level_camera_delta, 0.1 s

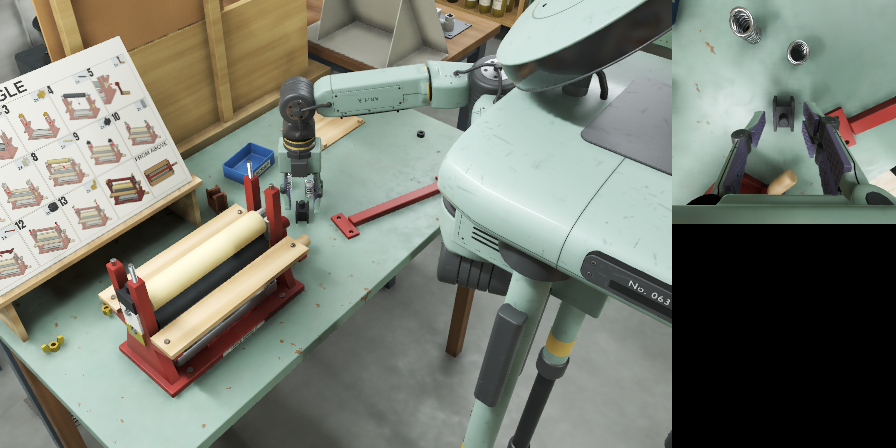R -71 882 1043, 0 100 0, 100 0 0, 48. Base. Camera 928, 0 67 74, 100 0 0

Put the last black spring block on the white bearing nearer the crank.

R500508500500500500500
